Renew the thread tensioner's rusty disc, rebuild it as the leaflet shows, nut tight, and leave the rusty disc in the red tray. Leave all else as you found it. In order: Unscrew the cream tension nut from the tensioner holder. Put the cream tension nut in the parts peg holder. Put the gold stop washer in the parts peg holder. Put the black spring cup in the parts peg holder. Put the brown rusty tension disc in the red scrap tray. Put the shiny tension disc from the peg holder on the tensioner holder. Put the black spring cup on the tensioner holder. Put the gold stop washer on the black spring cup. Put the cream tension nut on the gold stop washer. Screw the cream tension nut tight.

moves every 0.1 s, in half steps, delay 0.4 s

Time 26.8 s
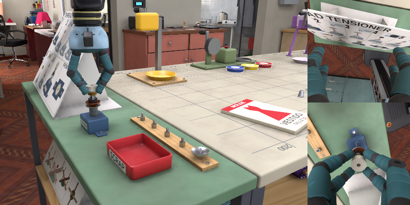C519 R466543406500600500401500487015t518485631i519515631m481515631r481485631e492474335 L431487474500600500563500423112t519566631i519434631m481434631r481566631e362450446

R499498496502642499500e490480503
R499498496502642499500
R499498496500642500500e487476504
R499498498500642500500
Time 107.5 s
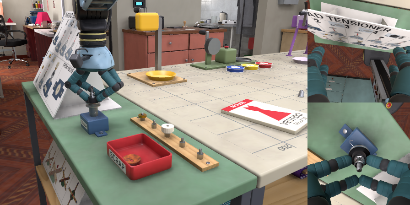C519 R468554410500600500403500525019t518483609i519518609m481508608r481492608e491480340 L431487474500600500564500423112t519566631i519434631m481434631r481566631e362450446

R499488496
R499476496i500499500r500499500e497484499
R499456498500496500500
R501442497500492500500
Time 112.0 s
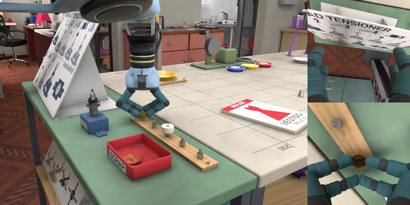C519 R495566419500600500400500496015t518485609i519516609m481506608r481494608e488492345 L431487474500600500563500423112t519566631i519434631m481434631r481566631e362450446

R428404477e506438479
R404418468
R390438464
R390464464
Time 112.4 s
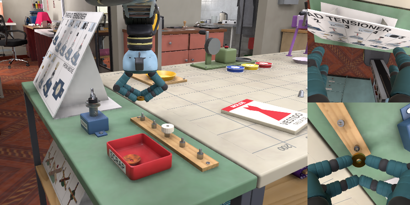C519 R493555418501600500400501496015t518485609i519516609m481506608r481494608e489487343 L431487474500600500563500423112t519566631i519434631m481434631r481566631e362450446

R401486467
R429512474e497496503
R455530483e496504508
R478532490
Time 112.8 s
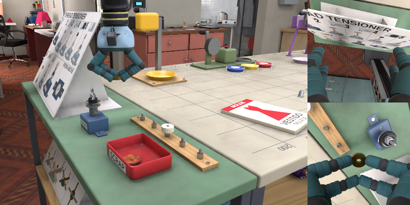C519 R478542414501600501400501496015t518485609i519516609m481506608r481494608e490477339 L431487474500600500564500423112t519566631i519434631m481434631r481566631e362450446

R490526495
hold
hold
hold
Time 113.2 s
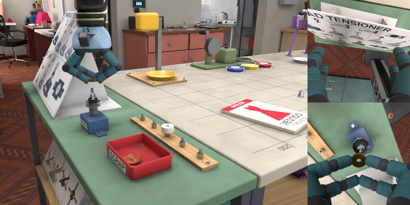C519 R467544411501600500400501496015t518485609i519516609m481506608r481494608e490475339 L431487474500600500564500423112t519566631i519434631m481434631r481566631e362450446

hold
R501502497
R501508497
R501514497
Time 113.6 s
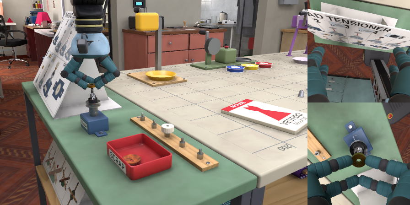C519 R466547411500600500400500496015t518485609i519516609m481506608r481494608e490476339 L431487474500600500563500423112t519566631i519434631m481434631r481566631e362450446

R501516496
R501518496
R501518496
R499514498
hold
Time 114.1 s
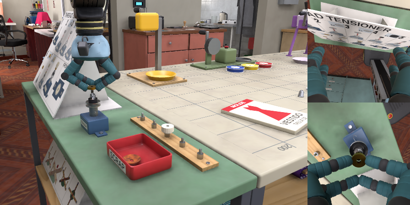C519 R466548411500600500400500496015t518485609i519516609m481506608r481494608e490477339 L431487474500600500564500423112t519566631i519434631m481434631r481566631e362450446

hold
hold
hold
hold
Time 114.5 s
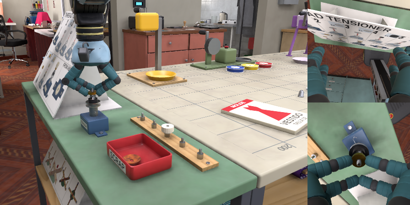C519 R466551411500600500400500496015t518485609i519516609m481506608r481494608e490478340 L431487474500600500563500423112t519566631i519434631m481434631r481566631e362450446

Rt500501499i500498499m500499499r500501499
Rt500499500i500501500m500501500r500499500
Rt500497500i500503500m500503500r500497500
Rt500495500i500505500m500505500r500495500
Rt500492500i500508500m500512500r500487500
Rt500496500i500504500m500512500
Rt500500501i500500501
Rt500502500i500498500m500504500r500495500
R501490496
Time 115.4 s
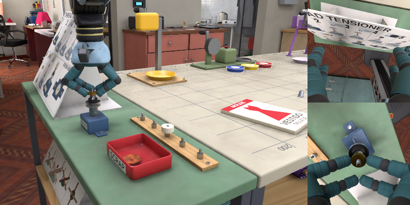C519 R466551411500600500400500496021t518482609i519519609m481509608r481491608e490479340 L431487474500600500563500423112t519566631i519434631m481434631r481566631e362450446

R501480496m500501501
R501462496500496500500
R501446496500490500500
R512444492500480500500
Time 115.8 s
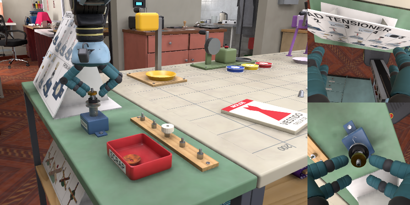C519 R466551411500600500400500496027t518479609i519522609m481520608r481480609e490479340 L431487474500600500563500423112t519566631i519434631m481434631r481566631e362450446

R529454485500472500500
R556474472500466500500e520490464
R581492459500464500500
R602510451500464500500
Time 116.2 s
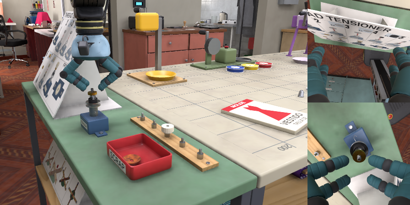C519 R466546410500600500400500494026t518479609i519521609m481521609r481479609e490477339 L431487474500600500563500423112t519566631i519434631m481434631r481566631e362450446

R613522445500464500500
R614538443500464500500
R612550443499464498500e527526445
R609558446499464498500
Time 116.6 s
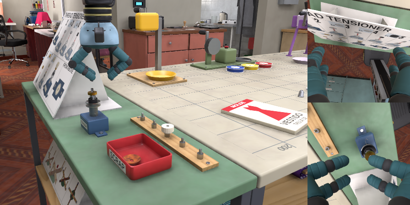C519 R472541408500600500402500480026t518479609i519521609m481521609r481479609e493475333 L431487474500600500563500423112t519566631i519434631m481434631r481566631e362450446

R606560449499462498500
R587564457499462498500
R563568467499464498500
R536568480499472498500
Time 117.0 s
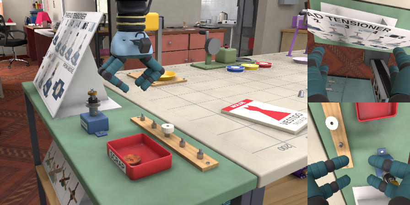C519 R492546399499600500409500458026t518479609i519521609m481521609r481479609e499479323 L431487474500600500563500423112t519566631i519434631m481434631r481566631e362450446

R515566489
R504552494
R499534498
R499516498
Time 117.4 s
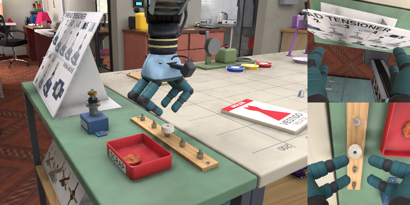C519 R507556392500600500420500440026t518479609i519521609m481521609r481479609e502484317 L431487474500600500564500423112t519566631i519434631m481434631r481566631e362450446

hold
hold
hold
R497500499
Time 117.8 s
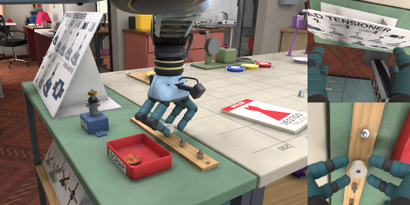C519 R509566391500600499425500434026t518479609i519521609m481521609r481479609e502489317 L431487474500600500563500423112t519566631i519434631m481434631r481566631e362450446

hold
hold
R496500499
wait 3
R501498497
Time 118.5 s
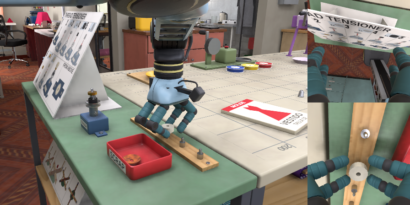C519 R509567391500600500425500434026t518479609i519521609m481521609r481479609e502490317 L431487474500600500563500423112t519566631i519434631m481434631r481566631e362450446

R503498497
hold
hold
hold
hold
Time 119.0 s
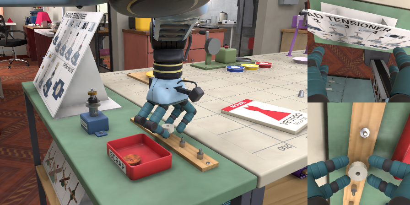C519 R509567391500600500425500434026t518479609i519521609m481521609r481479609e502490318 L431487474500600500563500423112t519566631i519434631m481434631r481566631e362450446

hold
hold
R501498497
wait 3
Rt500505500i500495500m500495500r500505500
hold
Rt500505500i500495500m500495499
Rt500505500i500495500m500495500r500505500
Rt500505500i500495500m500495500
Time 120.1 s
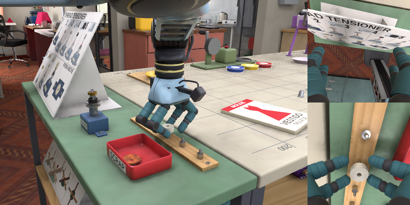C519 R510567391500600500425500434026t518479609i519521609m481521609r481479609e502490317 L431487474500600500563500423112t519566631i519434631m481434631r481566631e362450446

Rt500505500i500495500m500495500r500504500
Rt500505500i500495500m500495500r500504500
Rt500505500i500495500m500495500r500504500
Rt500505500i500495500m500495500r500504500
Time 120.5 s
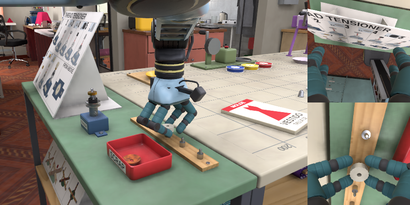C519 R510567391500600500425500434015t518485609i519516609m481516609r481484609e502490317 L431487474500600500563500423112t519566631i519434631m481434631r481566631e362450446

Rt500505500i500495500m500495500r500504501
R499498498t500501500i500498500r500500501
R499492498t500500499i500498498m500498498r500502499e499492503
R499484498t500501498m500498497r500502497e499488503
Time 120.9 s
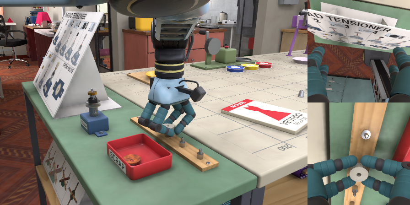C519 R510566391500600500425500434002t518491609i519510609m481510609r481489609e502490317 L431487474500600500563500423112t519566631i519434631m481434631r481566631e362450446

R499464498t500503498i500496497m500496497r500504497e499480498
R497446499500498500500i500497498m500497498r500503498e499476492
R484434503500488500500e499474496
R467430508500478500500t500501499i500498499r500501500e496470501
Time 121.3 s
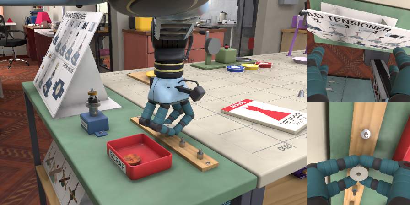C519 R509566391500600500425500434000t518494609i519507609m481508610r481490610e502489317 L431487474500600500564500423112t519566631i519434631m481434631r481566631e362450446

R439430519500466500500e493468511
R414432527500460500500e489468525
R393434534500456500500t500502499i500497498r500502499e485472538
R384438537498456501500e480472548
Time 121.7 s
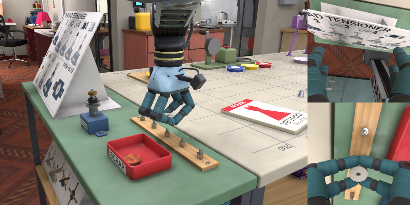C519 R509559391501600500426500433000t519494609i519507609m481506608r481492608e502486317 L431487474500600500563500423112t519566631i519434631m481434631r481566631e362450446

R378450539499454503500e476476556
R376462540499454503500
R380476538501454502500
R391490535501456502500
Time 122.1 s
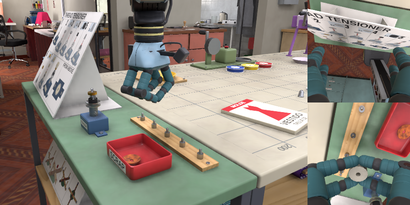C519 R497548395501600500441501419000t519494609i519507609m481506608r481492608e501480319 L431487474500600500563500423112t519566631i519434631m481434631r481566631e362450446

R418508526501466502500
R446524515501478502500i500498499r500501500
R473526507
R490520501
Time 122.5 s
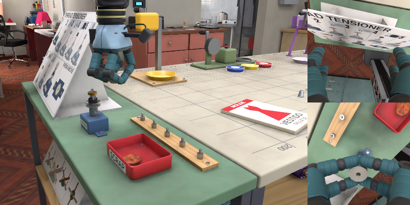C519 R478541402501600500463500407000t519494609i519507609m481506608r481492608e496477328 L431487474500600500563500423112t519566631i519434631m481434631r481566631e362450446

R496510499502498499500r500501499
hold
R499502496
hold
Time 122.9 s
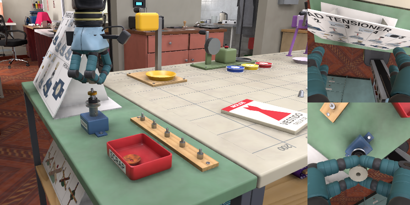C519 R467544406500600499478500402000t519494609i519507609m481506608r481492608e494478335 L431487474500600500563500423112t519566631i519434631m481434631r481566631e362450446

hold
hold
hold
R499502496
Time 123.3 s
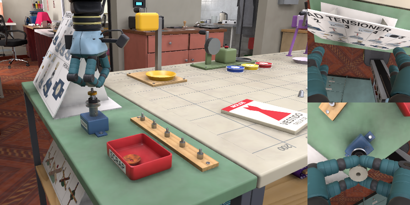C519 R466545406500600500479500402000t519494609i519507609m481506608r481492608e493479335 L431487474500600500563500423112t519566631i519434631m481434631r481566631e362450446

R499506496
R499512496e499500503
R501512497
R499508498
R499504498
hold
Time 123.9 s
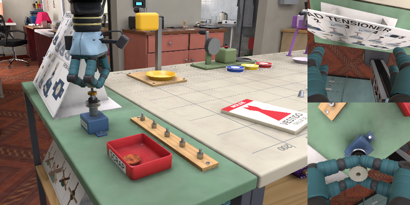C519 R466546406500600500479500402000t519494609i519507609m481506608r481492608e494479335 L431487474500600500563500423112t519566631i519434631m481434631r481566631e362450446

hold
R499500498500546500500i500496498m500497498r500502499
R499500498500592500500t500503498i500495497m500496497r500504498e497494503
R499500498500628500500i500494496r500504497
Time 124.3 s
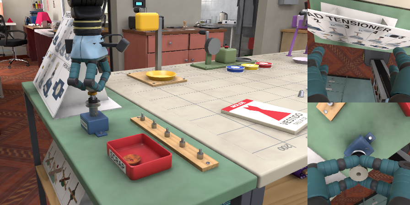C519 R466547406501600500479500402000t519494609i519507609m481506609r481492608e493479335 L431487474500600500563500423112t519566631i519434631m481434631r481566631e362450446

R499500498500640500500t500504497i500494496m500495496r500505497e494484502
R499498498500644500500i500493495m500494496
R499498498500646500500t500505496m500493495r500506496
R499498498500646500500t500505497i500493495e494484502
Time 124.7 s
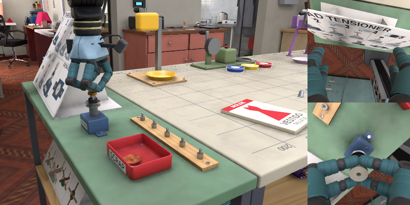C519 R466547406500600500460500408000t519494609i519507609m481506608r481493608e493479335 L431487474500600500563500423112t519566631i519434631m481434631r481566631e362450447

R499498498502646499500
R499498498502646499500
R499498498502648499500e493484504
R499498498501648502500
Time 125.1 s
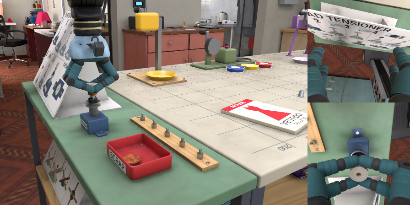C519 R466547406501600500407500464000t519495608i519506608m481505608r481494608e493477336 L431487474500600500564500423112t519566631i519434631m481434631r481566631e362450446

R499498498501646502500e491480505
R499498498500646500500
R499498498502646499500e489476504
R499498498502646499500
